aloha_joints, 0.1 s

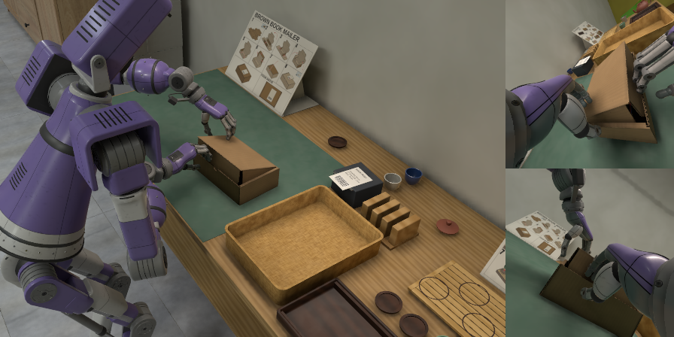R joints 27 16 -64 120 -70 -64 70, 410 45 879, 75 7 -65, 65 6 76, 25, tips 15 26 124, 21 67 125, 4 65 125, -12 68 121. L joints 78 53 -60 108 76 -46 -11, 518 108 904, 11 -16 -98, -55 81 -19, 51, tips 15 -14 124, 21 -81 125, 4 -80 125, -13 -80 122. Torso joints 421. Base. Camera -261 -1156 1894, 47 64 -60, 82 -57 4
[1.367, 0.931, -1.055, 1.883, 1.328, -0.807, -0.188, 0.53, 0.015, -0.014, 0.124, 0.021, -0.081, 0.125, 0.004, -0.080, 0.125, -0.013, -0.080, 0.122, 0.475, 0.271, -1.118, 2.096, -1.222, -1.118, 1.227, 0.26, 0.015, 0.026, 0.124, 0.021, 0.067, 0.125, 0.004, 0.065, 0.125, -0.012, 0.068, 0.121, 0.421, 0.000, 0.000, 0.000]

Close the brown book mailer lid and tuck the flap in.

[1.365, 0.927, -1.065, 1.883, 1.329, -0.821, -0.194, 0.49, 0.015, -0.014, 0.124, 0.024, -0.072, 0.125, 0.004, -0.080, 0.125, -0.012, -0.080, 0.121, 0.465, 0.273, -1.121, 2.114, -1.226, -1.124, 1.214, 0.29, 0.015, 0.027, 0.124, 0.021, 0.067, 0.126, 0.004, 0.073, 0.127, -0.012, 0.067, 0.121, 0.421, 0.000, 0.000, 0.000]
